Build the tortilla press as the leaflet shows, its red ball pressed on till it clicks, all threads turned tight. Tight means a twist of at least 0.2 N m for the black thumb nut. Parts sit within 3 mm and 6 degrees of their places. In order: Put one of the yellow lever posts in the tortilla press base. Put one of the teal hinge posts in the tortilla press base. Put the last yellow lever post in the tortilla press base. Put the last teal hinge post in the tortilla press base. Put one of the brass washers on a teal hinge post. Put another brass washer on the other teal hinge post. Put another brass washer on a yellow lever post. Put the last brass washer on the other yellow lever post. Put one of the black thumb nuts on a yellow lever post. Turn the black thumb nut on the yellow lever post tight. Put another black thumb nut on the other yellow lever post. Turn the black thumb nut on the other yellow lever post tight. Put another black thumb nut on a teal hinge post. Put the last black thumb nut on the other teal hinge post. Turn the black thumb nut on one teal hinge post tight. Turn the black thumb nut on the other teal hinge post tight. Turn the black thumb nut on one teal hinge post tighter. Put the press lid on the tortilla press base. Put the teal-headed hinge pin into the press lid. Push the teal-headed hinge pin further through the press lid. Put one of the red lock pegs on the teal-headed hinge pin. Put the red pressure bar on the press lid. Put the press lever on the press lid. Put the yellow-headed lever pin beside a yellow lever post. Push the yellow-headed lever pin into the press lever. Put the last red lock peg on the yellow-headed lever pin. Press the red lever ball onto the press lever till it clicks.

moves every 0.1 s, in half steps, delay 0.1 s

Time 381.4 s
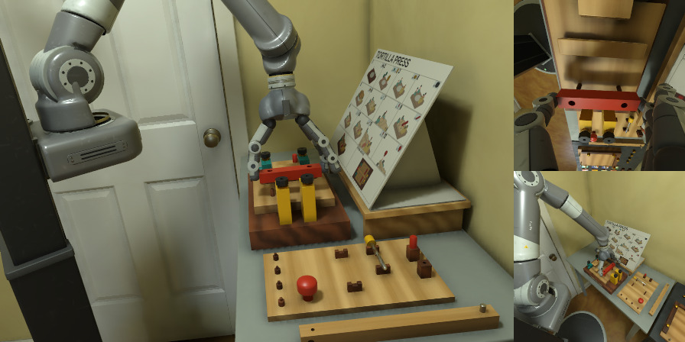C522 R511584457500598480600500502134t500418676i530604673m500576679r470596676e447443495

R500508502
hold
hold
hold
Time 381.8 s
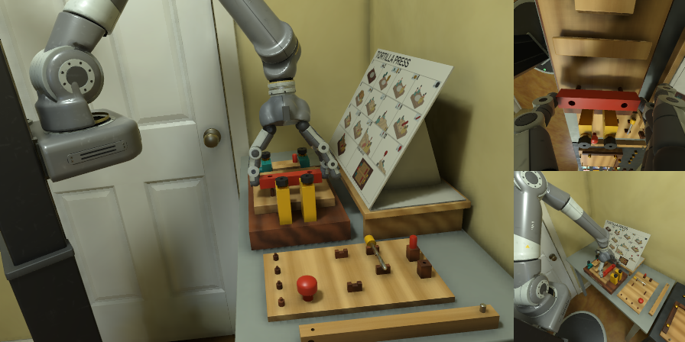C522 R511586457500598480600500502134t500418676i530604673m500576679r470596676e449445496

hold
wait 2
R500502500
R502508502
R502510502
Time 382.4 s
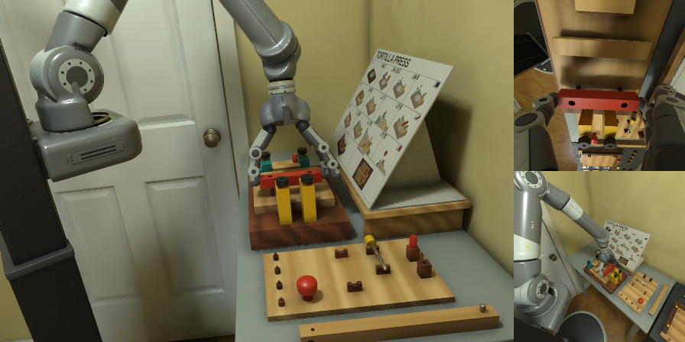C522 R511586457501598480600500502134t500418676i530605673m500576679r470596676e450445497

R502510500502500500500
R500508500
R500510500
R500510500
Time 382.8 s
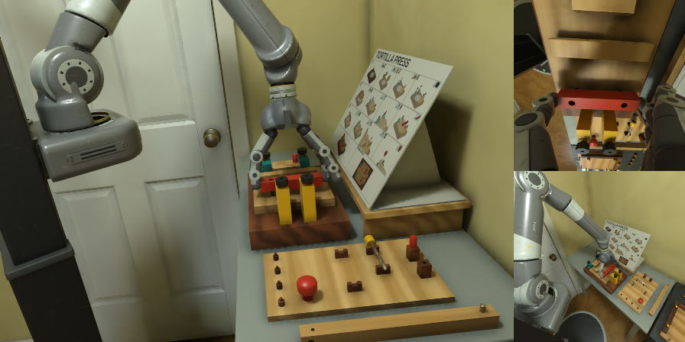C522 R511589458501598480600500502134t500418676i530605672m500576679r470596676e451446496

R500510500
R500510500
R500510500
R500510500
